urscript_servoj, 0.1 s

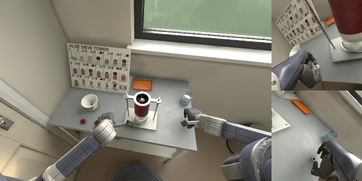R joints 88 76 -136 110 9 -36 79, 377 -327 20, 0 1 -100, 100 -9 0, 15, tips 17 26 107, 17 69 108, 6 44 74, -10 40 66, -22 39 60. L joints 73 23 -122 115 -13 -85 63, 377 96 47, 0 0 -100, -99 -16 0, 5, tips 18 -32 106, 18 -61 108, 6 -44 67, -9 -40 60, -21 -40 54. Torso joints 608. Base. Head -5 52. Camera 107 -8 683, 62 -5 -78, -9 -100 0
servoj([1.5365, 1.3276, -2.3758, 1.9239, 0.1596, -0.6248, 1.3720]) # right
rq_move(214) # right
set_thumb([0.017, 0.026, 0.107]) # right
set_index([0.017, 0.069, 0.108]) # right
set_middle([0.006, 0.044, 0.074]) # right
set_ring([-0.010, 0.040, 0.066]) # right
set_little([-0.022, 0.039, 0.060]) # right
servoj([1.2689, 0.3991, -2.1208, 2.0026, -0.2273, -1.4762, 1.0931]) # left
rq_move(241) # left
set_thumb([0.018, -0.032, 0.106]) # left
set_index([0.018, -0.061, 0.108]) # left
set_middle([0.006, -0.044, 0.067]) # left
set_ring([-0.009, -0.040, 0.060]) # left
set_little([-0.021, -0.040, 0.054]) # left
set_torso([0.608])
set_base([0.000, 0.000, 0.0000])
set_head([-0.0890, 0.9004])

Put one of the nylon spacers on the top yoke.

rq_move(215) # right
set_thumb([0.017, 0.026, 0.106]) # right
set_index([0.017, 0.068, 0.108]) # right
set_ring([-0.010, 0.040, 0.065]) # right
set_little([-0.021, 0.039, 0.060]) # right
servoj([1.1782, 0.3795, -1.9277, 2.1108, -0.1354, -1.5383, 0.8706]) # left
rq_move(247) # left
set_thumb([0.017, -0.032, 0.106]) # left
set_index([0.019, -0.058, 0.107]) # left
set_ring([-0.010, -0.041, 0.060]) # left
set_little([-0.021, -0.041, 0.053]) # left
